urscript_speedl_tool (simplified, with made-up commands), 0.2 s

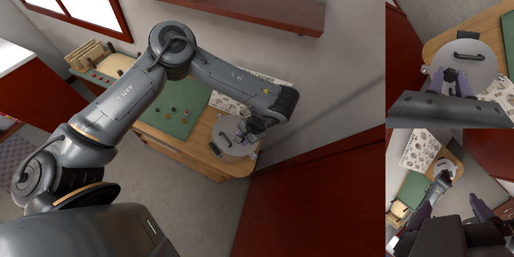R 220 45 126, 5 98 19, 41 15 -90, 94. L 226 547 223, -1 100 0, -46 0 89, 30. Base. Head 47 63. Camera 790, 0 89 45, 100 0 0

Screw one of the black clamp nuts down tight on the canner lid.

right: speedl(in_tool([0.000, 0.000, 0.000, 0.00, 0.00, 0.00]), a=5)
right: rq_move(0)
left: speedl(in_tool([-0.126, -0.214, 0.033, 0.02, -0.01, -0.44]), a=5)
left: rq_move(254)
set_base([0.000, 0.000, 0.00])
set_head([0.00, 0.00])
